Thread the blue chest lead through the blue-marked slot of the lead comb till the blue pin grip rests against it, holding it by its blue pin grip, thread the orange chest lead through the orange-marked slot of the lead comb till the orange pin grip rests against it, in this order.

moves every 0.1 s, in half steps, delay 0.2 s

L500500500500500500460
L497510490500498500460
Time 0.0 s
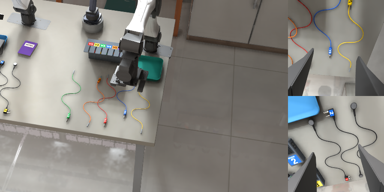C550 R360858607500600499596500473075 L503857568500600500597500474075

L491528473500496500462
L485548458500494500500
L482562450500492500500
L482566448500490500500
L480564452500490498500
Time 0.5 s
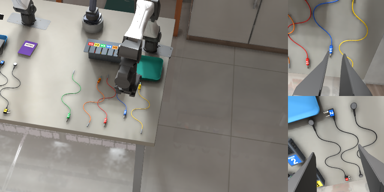C550 R360858607500600499596499473075 L501863563500600500597500476024

L483558460500492498500
L488552465500494500500
L491538475498494500500
hold
L497508494500498500500
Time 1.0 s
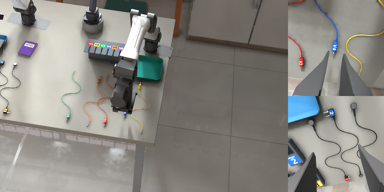C550 R360858607500600499596499473075 L498877553500600500598500482024

L500504498
hold
hold
L500514500
L502536502500498498500
L502548502
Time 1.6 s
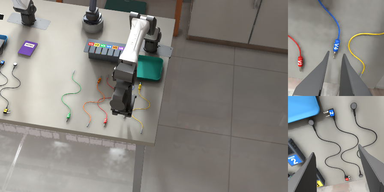C550 R360858607500600499596499473075 L497878552500600500598500483024

L500544500
L500530500
L500516500500500500476
hold
hold
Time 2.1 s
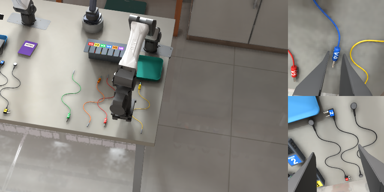C550 R360858607500600499596499473075 L498886552500600500599499483024

hold
hold
L502486496498500500500
L503458492493500505500
L502422484483502512500
L505392477473504523500
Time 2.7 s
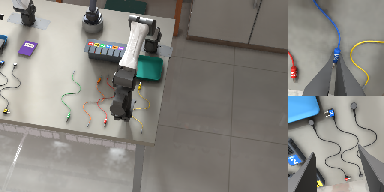C550 R360858607500600499596499473075 L498885552500600499599500484008

L511376476465508530500
L514368480461512531500
L517362488459516529500
L520356496455520530500
L519356508453524528500
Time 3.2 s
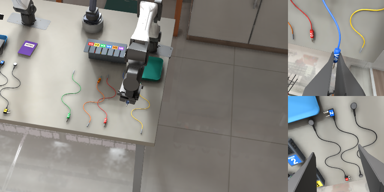C550 R360858607500600499596499473075 L500859547480595476596514477008

L520358516453526524500
L517364524450530520500
L512368529448534516500
L504380536445538513500
L497396541447542510500
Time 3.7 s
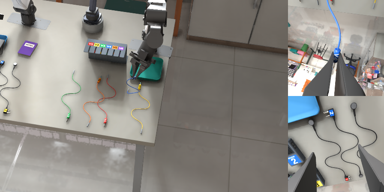C550 R360858607500600499596500473075 L504827550456574450586519452008

L485422540455548507500
L470454534460554505500
L459492531468558504500
L452522534476562503500
L446540539481564506500
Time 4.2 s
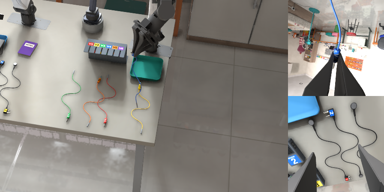C550 R360858607500600499596499473075 L501809558431551448560500420008

L443548547485564510500
L440556558488564516500
L437562566489562524500
L435568578494556531500
L434572588502548534500
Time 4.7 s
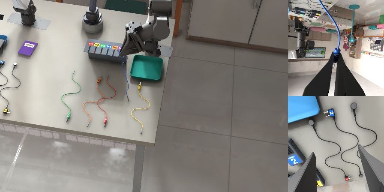C550 R360858607500600499596499473075 L488819569410539483514490402008

L443576593514536531500
L457578594525524521500
L468572588524514511500
L474558582513508507500
L482536569502502504500
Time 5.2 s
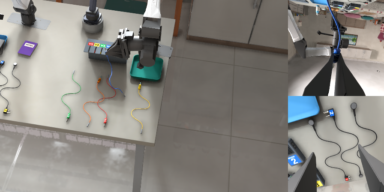C550 R360858607500600499596499473075 L476837589403518514485498401008

L493520557
L499508540
hold
hold
hold
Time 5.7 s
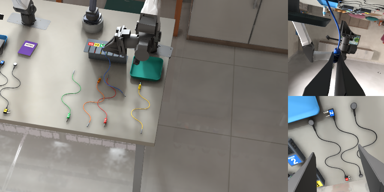C550 R360858607500600499596499473075 L473844602403516516483500401008

L498498502
hold
hold
hold
hold
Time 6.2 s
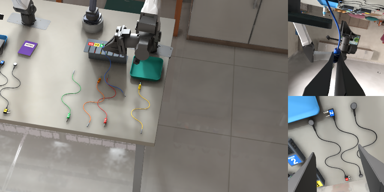C550 R360858607500600499596499473075 L473844603403516516483500401008

hold
hold
hold
hold
hold
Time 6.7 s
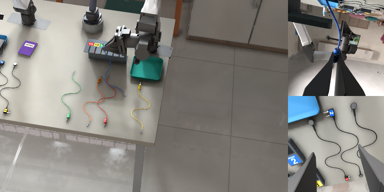C550 R360858607500600499596499473075 L473844603403516516483500401008

hold
L500506504498500502500
L503514508
L506518513
L506514519
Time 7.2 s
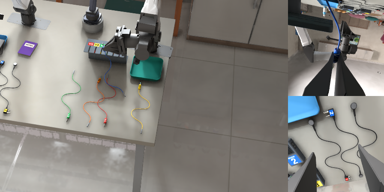C550 R360858607500600499596499473075 L473845603403516516484500401008

L505508528500500500500
L504502534502500500500
L504502532504500500500
L503504526
L502504518
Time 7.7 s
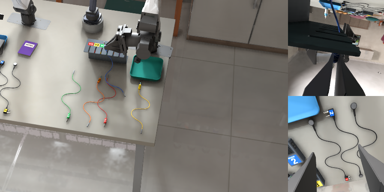C550 R360858607500600499596499473075 L474847609403516516484500401008

hold
hold
hold
hold
L505508509
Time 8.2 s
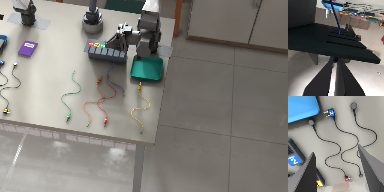C550 R360858607500600499596499473075 L475848611403516516483501401008

L508514515498500502500
L506518515496500502500
L505520509
L503520506
L500516504
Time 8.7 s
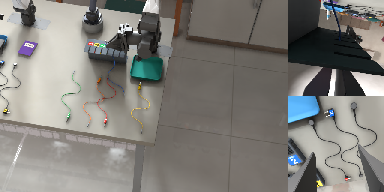C550 R360858607500600499596499473075 L476851613403516516484500401008

L500510502
L500504500500500500513
hold
hold
hold
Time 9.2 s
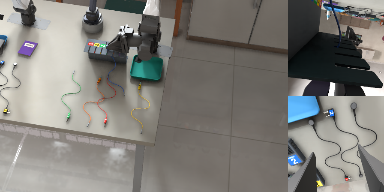C550 R360858607500600499596499473075 L476853614403515516484500401019

L502502500
L516500496506498497500
L529496486511498495500
L527502452513502490500
L518518417512508482500
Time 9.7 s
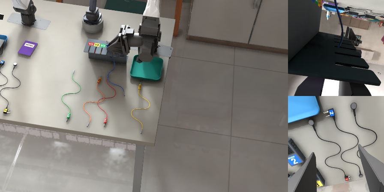C550 R360858607500600499596499473075 L478853614403516516484502401021

L513544392515514474500
L511564392520516465500
L513580404525516457500
L513582426534512452500
L512572452540508449500
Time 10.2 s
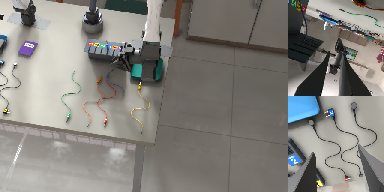C550 R360858607500600499596499473075 L482860594408530527479521404021

L511562473540504447500
L508548487540498447500
L506538497540492447500
L502530502540488447500
L501524506538486445500
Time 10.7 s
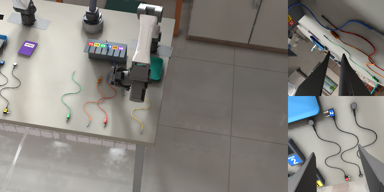C550 R360858607500600499596499473075 L484874586427552544492557418021

L497516510534484446500
L495512513534480444500
L492508515532478444500
L488506516527476442500
L486504518525472443500
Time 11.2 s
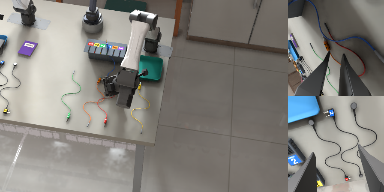C550 R360858607500600499596499473075 L483878588446566553530573439021

L484502518523470443500
L480502517519470443500
L478502517517468442500
L476502519513466442500
L476502519511464442500
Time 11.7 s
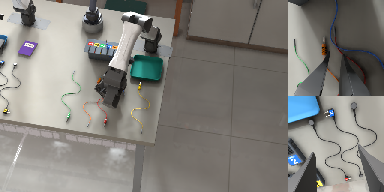C550 R360858607500600499596499473075 L479879592466575556572559464021

L474502517507464445500
L472504515506464447500
L471506514502466451500
L475506511501468456500
L479506511500474464500
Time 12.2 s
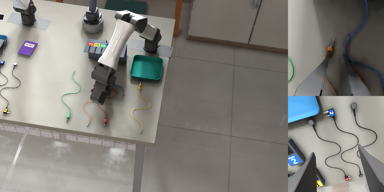C550 R360858607500600499596499473075 L473879596485582555597523493021

L485506508498478470500
L493504505
hold
hold
hold
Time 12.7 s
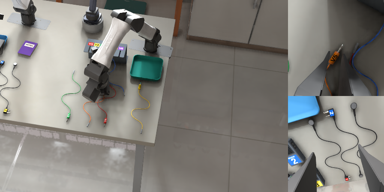C550 R360858607500600499596499473075 L469880598495585553600500510021

L503514492500500498500
L504526485500502498500
L501530492
L500526504500502498500
L503518506
L502512504500500498478
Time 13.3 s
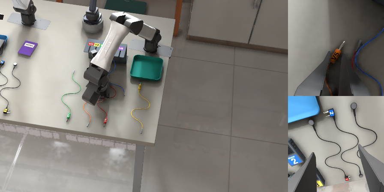C550 R360858607500600499596500473075 L469884597496584553600499509021

hold
L502508500
hold
L497506494498500498500
L484502484498490498500
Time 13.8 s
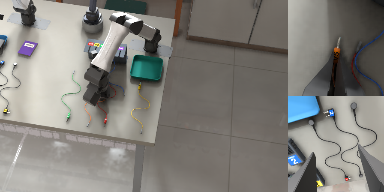C550 R360858607500600499596500473075 L470885598496584554600499509009

L468496470498480498500
L455496459496470500500
L451498460498466502500
L453504461498466502500
L460510467500472502511
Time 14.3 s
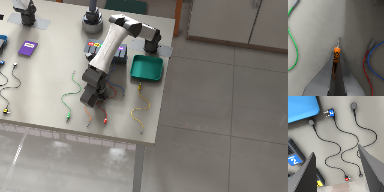C550 R360858607500600499596499473075 L464884592489585552598499522009

L473510479500482500500
hold
hold
L495504493494498501500
L495504493481498494500
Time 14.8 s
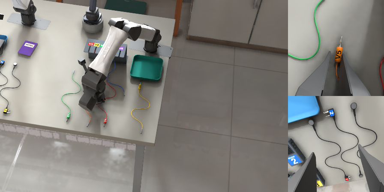C550 R360858607500600499596500473075 L458885588481585550593499537019

L495506493462498488500
L497506490447498482500
L497504488441498481500
L499502488441500479500
L499500490441500477500
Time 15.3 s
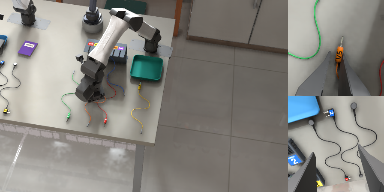C550 R360858607500600499596500473075 L458885587489595530593499537020

L499500494441498477500
L502500496441498477500
L502498498445498478500
L500498498447500480500
L500496498451500482500
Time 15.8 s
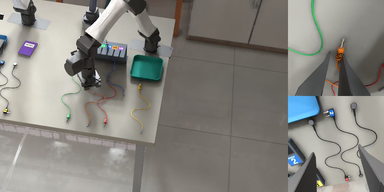C550 R360858607500600499596500473075 L457886586507598483593500537020

L500496498460500485500
L500496498475498491500
L500498498
hold
hold
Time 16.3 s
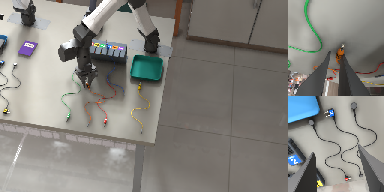C550 R360858607500600499596500473075 L458886586519587455593500537020

L505502507498498498500
L508506515497496494500
L510506513
L507504511502498496480
hold
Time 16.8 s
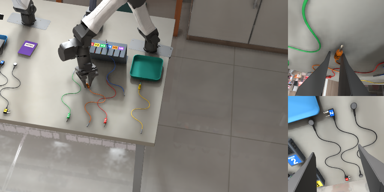C550 R360858607500600499596500473075 L458886587520586453592499538019

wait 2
L503500506504500500500
L496478502502502502500
L487448495501506506500
L479414476495522507500
L475392461493540505500
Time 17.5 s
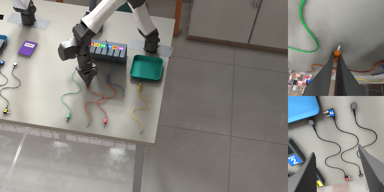C550 R360858607500600499596500473075 L458885587521586453592498539008

L482384454490554497500
L493384455489562491500
L503392457488564483500
L511400460485564480500
L520406461483562474500
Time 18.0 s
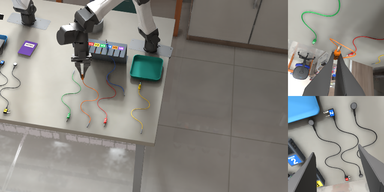C550 R360858607500600499596500473075 L454862578504583444600501508008

L524408463483562472500
L530412462480558468500
L538416461480558466500
L540424463479554462500
L542432465481552458500
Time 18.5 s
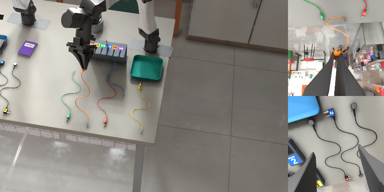C550 R360858607500600499596500473075 L458840569490575435590479461008

L547442470482550454500
L553452475486546449500
L558460481488540447500
L563466484491536443500
L569468490493532438500
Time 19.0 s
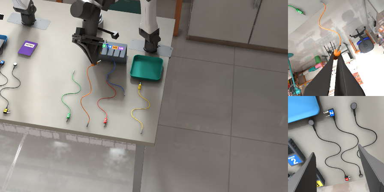C550 R360858607500600499596500473075 L468825561486569429554445436008

L572472493494528436500
L572472495496524436500
L570472498500522434500
L569470502502522433500
L565470504506520431500
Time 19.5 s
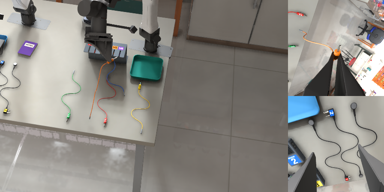C550 R360858607500600499596500473075 L483818559502569427505427431008

L563470507508518433500
L561470507510516432500
L559470507512516432500
L558470509516514432500
L558474509518512433500
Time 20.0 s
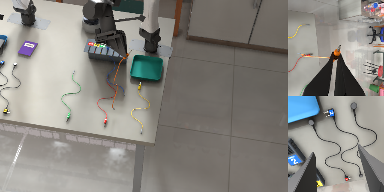C550 R360858607500600499596500473075 L498812559526565428458441431008

L558476511520510435500
L564484510525504437500
L568496510526498445500
L566526512518484480500
L562554515508470517500
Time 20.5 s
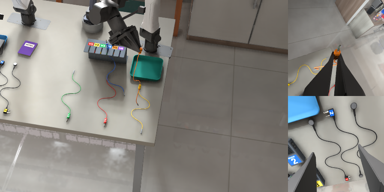C550 R360858607500600499596500473075 L511806561552555434431482430008

L549568520497462543500
L537572524494460553500
L525568527492458553500
L517564528490456554500
L510560531490452552500
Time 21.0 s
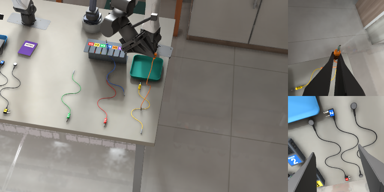C550 R360858607500600499596500473075 L524818565558565450449481416008

L504560532492452551500
L498556532494450549500
L492556535496450549500
L486552536498448547500
L482548536499446544500
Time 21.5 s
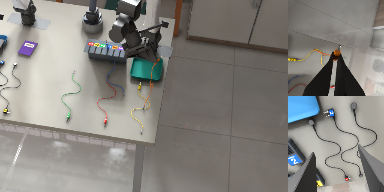C550 R360858607500600499596500473075 L526832572543583464495463407008

L478544535501446542500
L472544536503444542500
L468540534505444542500
L464534533505442540500
L461528529507442537500
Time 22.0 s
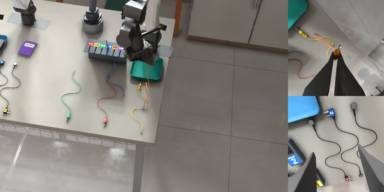C550 R360858607500600499596500473075 L522842580523595478546469417008

L459522527509442537500
L457518525512442537500
L455514526514440535500
L453510524516440532500
L452504522518442532500
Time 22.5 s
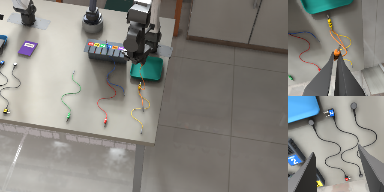C550 R360858607500600499596500473075 L513849587500599489585494447008

L450500518520442532500
L452496516524442531500
L451492514526440529500
L453488510528442529500
L457484507530442529500
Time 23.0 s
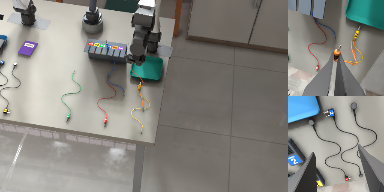C550 R360858607500600499596500473075 L502849592477597498597523493008

L458482503532444528500
L462480501533444526500
L464478498535446526500
L465476496537446526500
L467474494539448525500
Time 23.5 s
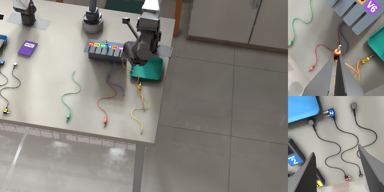C550 R360858607500600499596500473075 L492846593455589505582539542008

L473474489541450523500
L476476487543452523500
L480480488547452521500
L483486490551454520500
L487496495552456516500
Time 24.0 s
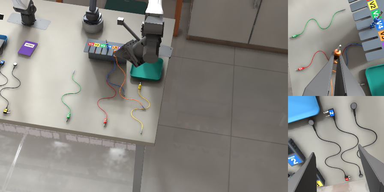C550 R360858607500600499596500473075 L485840591436577508549532581008

L488506503550462512500
L483522528533476506500
L480530551
L487526558
L494514553
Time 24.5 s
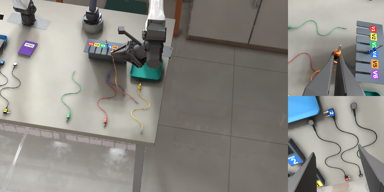C550 R360858607500600499596500473075 L482841592425565513518501598008

L498506534
hold
hold
hold
hold
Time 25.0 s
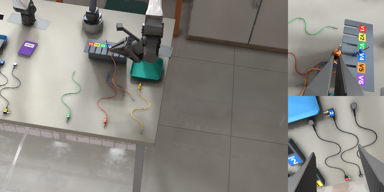C550 R360858607500600499596500473075 L480845602425565513517500599008

L500508502
L501518506
L501520512498500502500
L504516518
L505510528
